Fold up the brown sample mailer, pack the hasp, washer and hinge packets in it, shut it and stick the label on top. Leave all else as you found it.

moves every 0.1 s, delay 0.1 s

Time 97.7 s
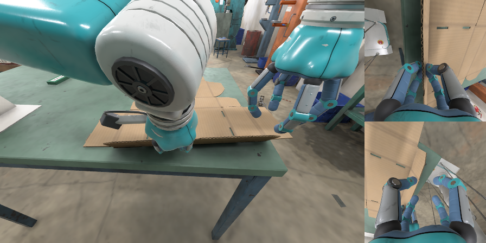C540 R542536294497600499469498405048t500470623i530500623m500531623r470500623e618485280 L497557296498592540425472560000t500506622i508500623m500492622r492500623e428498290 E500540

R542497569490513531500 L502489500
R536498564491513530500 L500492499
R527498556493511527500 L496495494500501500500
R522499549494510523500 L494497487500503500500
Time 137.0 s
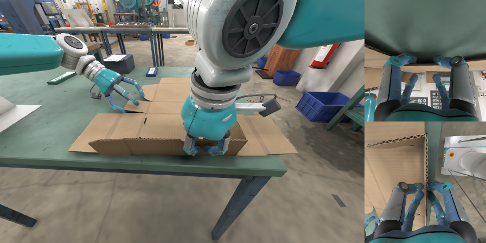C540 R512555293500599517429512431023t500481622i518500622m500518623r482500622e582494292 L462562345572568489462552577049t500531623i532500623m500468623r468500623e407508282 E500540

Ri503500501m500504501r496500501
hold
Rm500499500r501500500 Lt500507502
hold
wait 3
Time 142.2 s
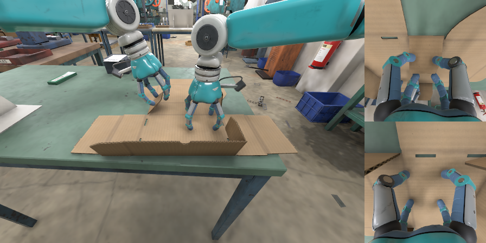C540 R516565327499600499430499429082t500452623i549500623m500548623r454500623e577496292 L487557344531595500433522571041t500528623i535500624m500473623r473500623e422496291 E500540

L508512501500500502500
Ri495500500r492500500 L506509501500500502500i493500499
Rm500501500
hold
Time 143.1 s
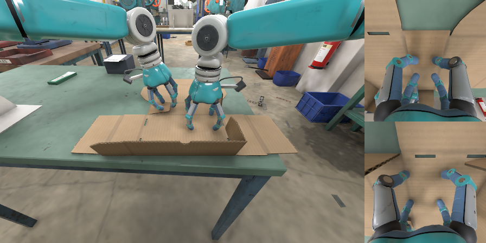C540 R516565327499600499430499429081t500452623i548500623m500547623r453500623e577496292 L490562344527596500432519570042t500528623i527500623m500473623r472500623e427497291 E500540

Lt500501501
Rr492500501
hold
Rm500503500
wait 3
Ri495500501
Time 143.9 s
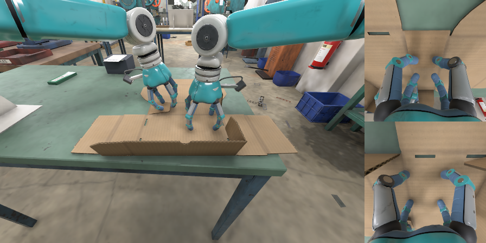C540 R516565327499600499430499429083t500452623i548500623m500549623r452500623e577496292 L490562344527596500432519570042t500528623i527500623m500473623r472500623e427497291 E500540

Rm500499500
hold
Rm500498500 Lt500501500
hold
hold
Ri495500500m500498500r492500501
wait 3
L497495501500500499500
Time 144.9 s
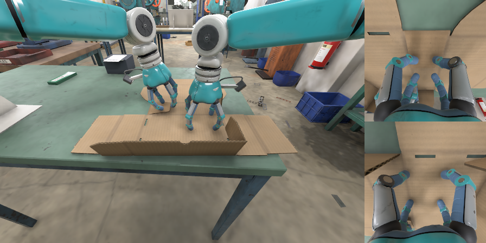C540 R516565327499600499430499429082t500452623i548500623m500548623r453500623e577496292 L490562344527596500432519570042t500528623i527500623m500473623r472500623e427497291 E500540

Ri495500501 L493489501500500498500
L489486501500500497500t500500499
Rm500498500 L487485501
L485488501t500499500e483492500
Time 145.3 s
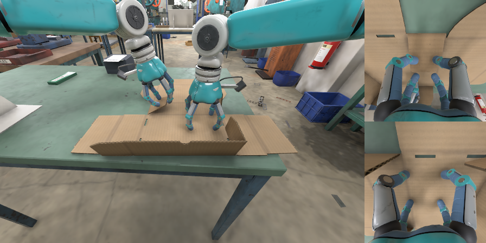C540 R516565327499600500430499429082t500452623i548500623m500548623r453500623e577496292 L485556344530595501432521570042t500528623i527500623m500473623r472500623e420496291 E500540

Rr491500501 L484492501
Rm500498500 L483494501
L483491501
L482471502499500502500
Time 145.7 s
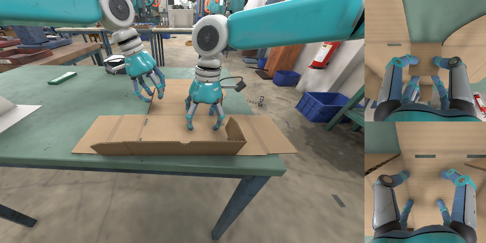C540 R516565327499600500430499429082t500452623i548500623m500547623r453500623e577496292 L478553344530595501432521570041t500528623i527500623m500473623r472500623e413493290 E500540

L482455502499500505500
L489466501
hold
L500499501
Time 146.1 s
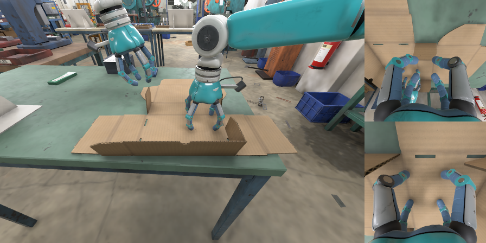C540 R516565327499600500430499429081t500452623i548500623m500547623r453500623e577496292 L473540344526597500431518570041t500528623i527500623m500473623r472500623e409487291 E500540

hold
Rm500501500
Ri495500502
L500501502
L501502503
hold
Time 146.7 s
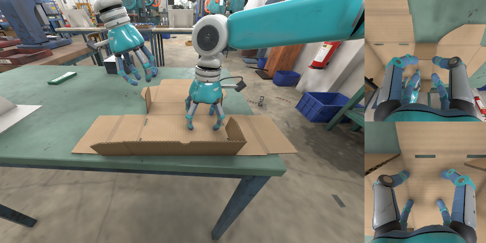C540 R516565327499600499430499429081t500452623i548500623m500547623r452500623e577496292 L473540344526597500431519570041t500528623i527500623m500473623r472500623e410487291 E500540

Ri495500501
Rr490500500
hold
R503507501t500505500i494500500m500495500r501500500 L497500492500500501500t500507500i507500501m500493501r493500501
R503500501i495500500r504500500 L491500469500500504500t500511500i511500501m500489501r489500501
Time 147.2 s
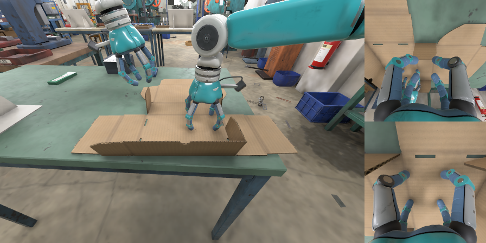C540 R516565327499600499430499429081t500452623i547500623m500547623r452500623e577496292 L473540344526597500431518570041t500528623i527500623m500473623r472500623e408487291 E500540

R503493502t500505500m500495500 L485501448500500506500i510500500r490500500e461495486
R498489491t500503500i496500500m500497500r505500500 L482500435500500507500m500493500e461494484
R490490472t500501500i499500500m500499500r501500500 L481500427499500508500
R487495460t500506500i491500499m500491499r508500499 L481501427499500508500
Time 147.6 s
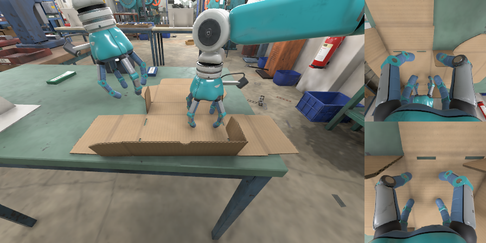C540 R516562324500600499430499429071t500458623i543500623m500542623r456500623e579495292 L466541321517599501430512571062t500538623i537500623m500463624r462500623e392485283 E500540

R486498458t500501500i499500500m500499500r503500500 L482502432499500507500i501500500
R488500468t500505499i492500498m500492499r508500499 L484504440499500507500
R494504483t500498500i503500500m500503500r499500500 L485505447499500506500
R499508495500500500500 L488505455500500505500
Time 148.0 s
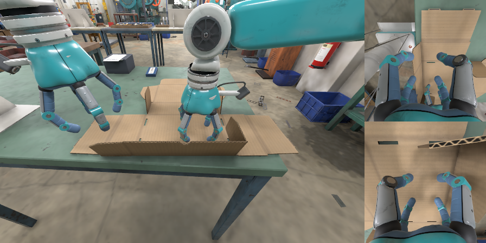C540 R510562309500600500430500429062t500461623i537500623m500537623r461500623e579497291 L458543293506600500429504570064t500538623i538500623m500462623r462500623e383485277 E500540

R500513499 L490505463500500504500
R500512500 L493506473499500503500
L495507482499500502500
Rm500502501 L497510491t500501500i502500500m500499500r499500500
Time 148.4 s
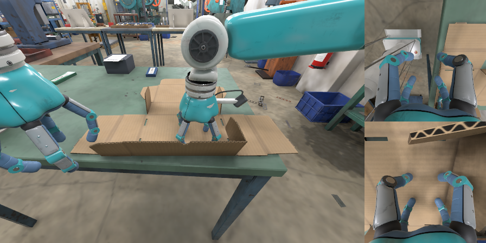C540 R510565309500600500430500429067t500459623i541500622m500540622r460500622e578499291 L454546279501600500429500570064t500538623i538500623m500461623r462500623e381487275 E500540

Rr498500501 L499514497
L500519500
Rm500502502r498500502 L499524501t500501500r499500500
Ri501500502m500503502 L498520505t500503500i503500500m500496500r496500500
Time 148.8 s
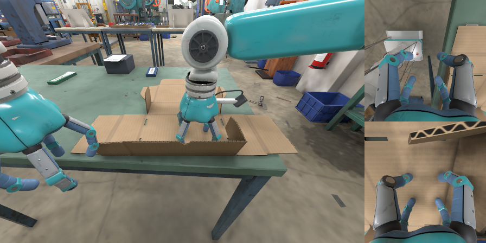C540 R510565309500600500430500429067t500459623i541500622m500540622r460500622e578499291 L454553278500600500429500570065t500539623i540500623m500461623r461500623e381492274 E500540

Rr497500502 L497509510
R501508499 L497501516t500503500m500497500r497500500
Rm500504501 L497499520
Rr496500501 L498499524t500504500i504500500m500497500r496500500
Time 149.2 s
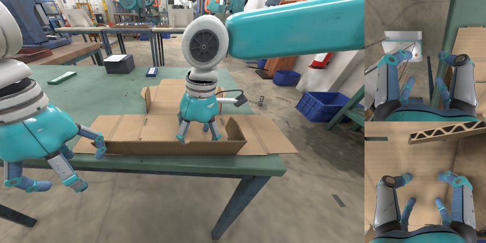C540 R510565309499600500430499429067t500459623i541500623m500540623r460500623e579499291 L453557283500600500429500570071t500542623i542500623m500458623r458500623e381492273 E500540

L499499528t500503500r495500500
Rm500505501 L504499527t500504500i504500500m500496500r493500500
Rr495500501 L512499525r493500500
Ri502500501 L520499520
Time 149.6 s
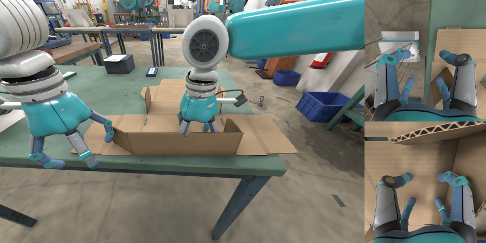C540 R510565309500600500430499429067t500459623i541500623m500540623r460500623e579499291 L454557294500600500429501570078t500546623i545500623m500455623r455500623e385491277 E500540

L526499513r495500500
Rm500506501r494500501 L526499508t500497500i496500500m500504500r504500500
L520499504t500489499i485500498m500515498r516500498
L514499501t500481496i473500494m500527494r528500494
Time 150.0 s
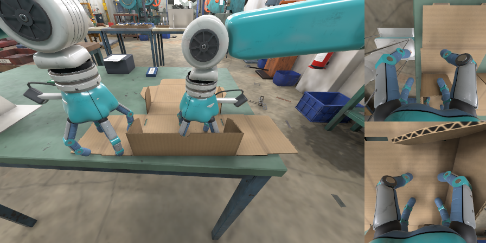C540 R510565309500600500430499429067t500459623i541500623m500540623r460500623e579499291 L464557299500600500429501570077t500546623i545500623m500455623r454500623e394493282 E500540

Rm500507501 L511499501t500501500i502500500m500498500r499500500
Rr493500501 L512500501t500501501i502500502m500498501r498500501
L513499502t500504502i508500503m500491503r491500503
Ri503500501 L515499502m500494502r496500502
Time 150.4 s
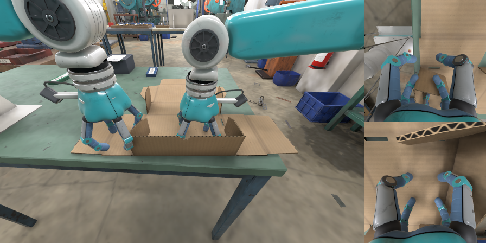C540 R510565309500600500430499429067t500459623i541500623m500540623r460500623e579499291 L469557299500600500429501570062t500539623i537500623m500464623r464500623e399494284 E500540

Rm500508501r492500501 L513499501m500497501r497500501
L512499500t500495500i495500500m500501500r505500500
L512499499t500495500m500501499
Rm500509501 L511499498t500495500i495500500r506500499
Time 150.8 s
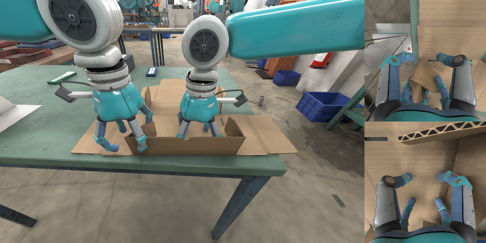C540 R510565309500600500430499429067t500459623i541500623m500540623r460500623e579499291 L475557299500600500429501570061t500536623i535500623m500461624r464500624e404495286 E500540

Rr491500501 L510500499i497500499m500505499r504500499
L510500499t500492497i487500496m500515496r513500496
L509499498t500483493i475500489m500529490r525500490
Ri504500501 L509498498t500475488i463500480m500538481r534500481
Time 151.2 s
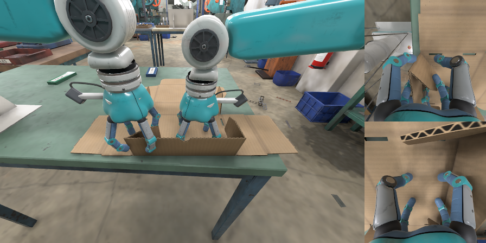C540 R510565309500600500430499429068t500459623i541500623m500541623r460500623e579499291 L479557298500600500429500570047t500529622i530500622m500469622r473500622e408496287 E500540

Rr490500500 L507499499i469500482m500529484r527500484
L505499500t500489497i481500492m500516493r515500494
Rm500509500 L506498500t500494499i479500488m500519490r517500491
L507499499t500494498i477500486m500521488r519500489
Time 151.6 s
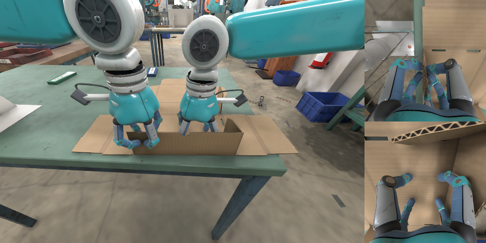C540 R511565309500600499430499429068t500459623i541500623m500541623r456500623e579499291 L481557297500600500428500570010t500509614i514500617m500485617r489500616e409496288 E500540

Rr496500501 L508500499t500494497i477500485
Rm500508501 L508500499
Rr497500501
Rm500506501 Li478500485m500520487r518500488
